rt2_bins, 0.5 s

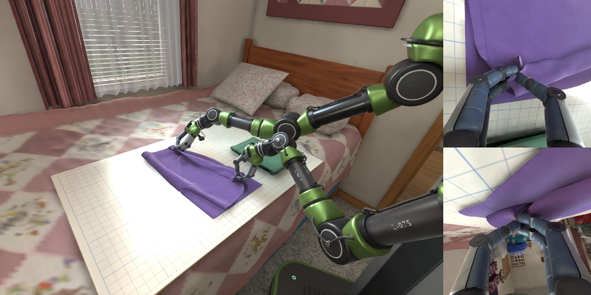R 840 -223 55, 36 69 -62, -83 54 12, 0, tips 0 -4 140, 12 8 144, -12 7 144. L 514 -156 50, 34 17 -92, 88 -41 25, 0, tips 0 5 140, 12 -7 144, -12 -8 144. Base. Camera 401 540 614, 24 -82 -53, -94 -33 9

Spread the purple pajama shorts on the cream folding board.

0 131 135 128 128 128 128 255 128 128 128 128 128 128 128 128 128 135 141 128 138 125 132 255 128 128 128 128 128 128 128 128 128 128 128 128
